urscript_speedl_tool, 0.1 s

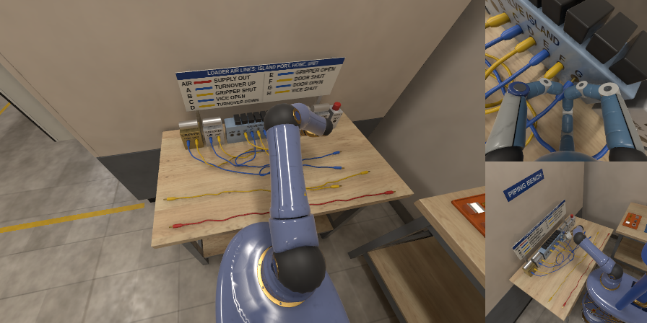R 188 648 699, -52 63 57, 82 19 54, 6, tips 0 -14 134, 5 3 128, -10 9 135. Base. Head -12 52. Camera 709, 0 79 62, 100 0 0

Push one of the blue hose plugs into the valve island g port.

speedl(in_tool([0.000, 0.000, 0.000, 0.00, 0.00, 0.00]), a=5)
rq_move(255)
set_thumb([0.000, 0.000, 0.000])
set_index([-0.020, -0.001, -0.017])
set_middle([0.000, 0.000, 0.000])
set_base([0.000, 0.000, 0.00])
set_head([0.00, 0.00])
